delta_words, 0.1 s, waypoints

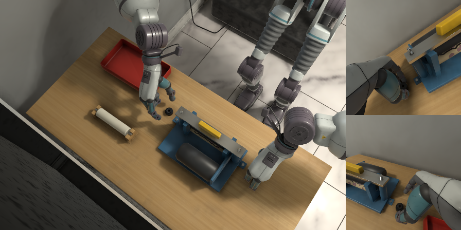R -101 1091 489, 34 92 -22, -57 1 -82, 41, tips 21 17 153, 21 102 155, 8 55 93. L 200 1121 256, 0 100 0, 61 0 79, 21, tips 21 -36 153, 30 -79 154, 5 -76 153. Base. Camera 1142, -6 92 38, 100 7 0

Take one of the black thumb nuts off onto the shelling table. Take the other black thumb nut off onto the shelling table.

R right 1 down 4 away 1 tipnear 5 ccw 1 tipright 8 close 12t500508500i500489500m500499500 L away 1 tipaway 0 close 15t503488497i500511497m500501499 B500500500
